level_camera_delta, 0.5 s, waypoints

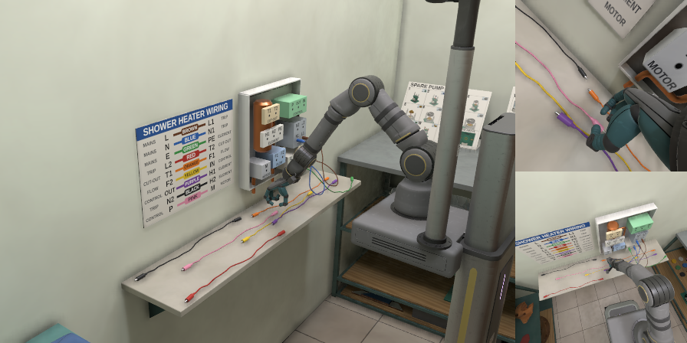R 71 787 1665, 3 99 -12, -85 9 52, 12, tips 14 22 91, 14 57 92, 6 36 62. Base. Camera 835, 0 37 93, 100 -1 0

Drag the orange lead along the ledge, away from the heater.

R483517500458501529501t500500500i500500500m500500500
